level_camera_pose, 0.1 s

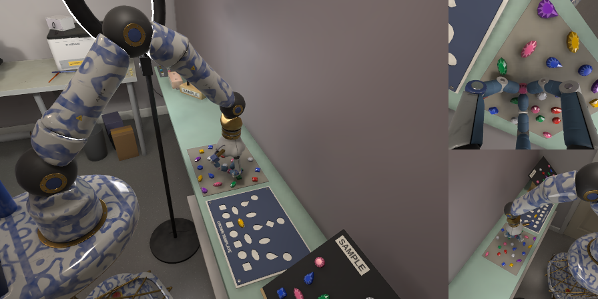R 26 604 674, -1 100 -1, -46 0 89, 14, tips 0 -16 132, 13 8 132, -13 7 132. Base. Camera 1467, 1 60 80, 100 -1 0
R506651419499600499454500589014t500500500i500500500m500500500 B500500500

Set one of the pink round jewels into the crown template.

R511649413499600500475500597000t500502499i497497498m503498498
